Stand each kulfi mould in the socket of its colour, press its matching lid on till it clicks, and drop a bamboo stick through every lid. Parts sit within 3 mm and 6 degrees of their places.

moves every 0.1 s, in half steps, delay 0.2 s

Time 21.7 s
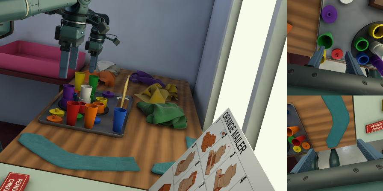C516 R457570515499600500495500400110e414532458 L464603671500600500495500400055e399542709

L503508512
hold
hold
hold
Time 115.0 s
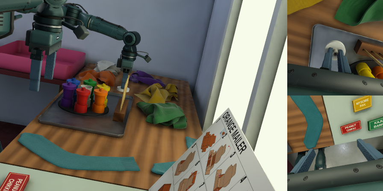C516 R448570478499600500495500400110e384535445 L497610660501600500496500400015e428547691

L434458426
L432464425
L432466425
L433470423
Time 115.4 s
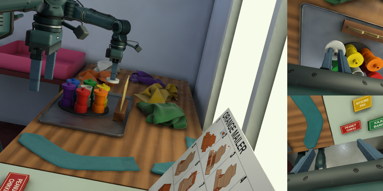C516 R448570478499600500495500400110e385535445 L483600645501600500496500400015e425543694

L433474423499502502500
L437482429
L445490440
L464502461
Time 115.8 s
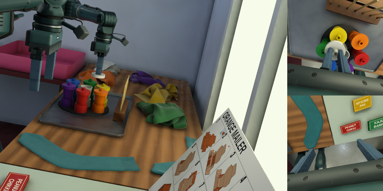C516 R448570478499600500495500400110e385535445 L468594629501600500495500400015e427542692

L483510480
L492508492
L497504497
hold
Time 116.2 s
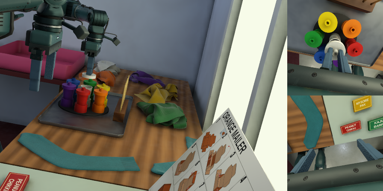C516 R448570478499600500495500400110e385535445 L463595623500600500495500400015e429543691

hold
L501524503e501500498
L499548502
L499550502
L499540502
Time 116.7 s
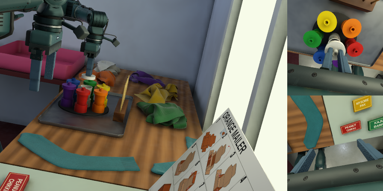C516 R447570478499600500495500400110e385535445 L463599623500600500495500400015e429544691

L502532501
L500528500502500501500
L500524500
L500530500
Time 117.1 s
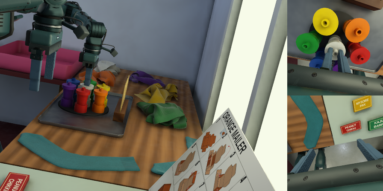C516 R447570478499600500495500400110e385535445 L463607623500600500495500400015e429547690

hold
hold
L499530502
hold
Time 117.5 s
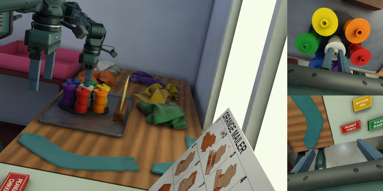C516 R447570478499600500495500400110e385535445 L463607623501600501495501400015e429547690

L499528502499500502511
L499514502
L499498502
L499480502
L506462502
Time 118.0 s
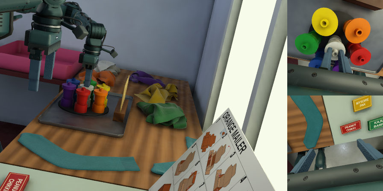C516 R447570478499600500495500400110e385535445 L463607623500600501495501400023e429547690

L534454512
L564456527
L581460535498500499500
L587464540e514476487
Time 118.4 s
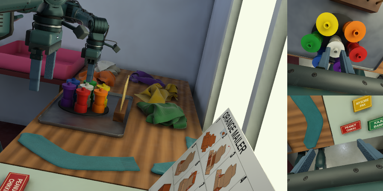C516 R447570478499600500495500400110e385535445 L468599625500600501495501400026e430544690

L591468541
L592472539
L583480535
L571486532
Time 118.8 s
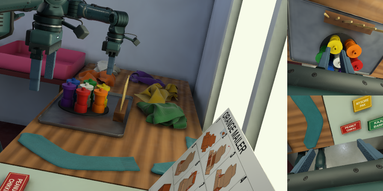C516 R447570478499600500495500400110e385535445 L488591634500600500495500400026e434540686

L549494523
L528502512
L513504505
hold
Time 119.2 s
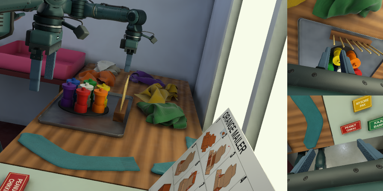C516 R448570478499600500495500400110e385535445 L501589640500600500495500400026e438539681

hold
hold
hold
L502512501504500502488
L504524502506500502500
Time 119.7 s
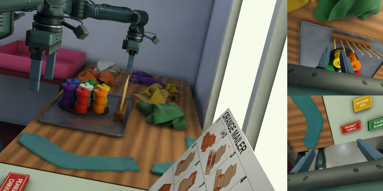C516 R448570478499600500495500400110e385535445 L502589640500600500495500400026e438539680

L503532499506500502500
L500532500
L499526502
L501514503
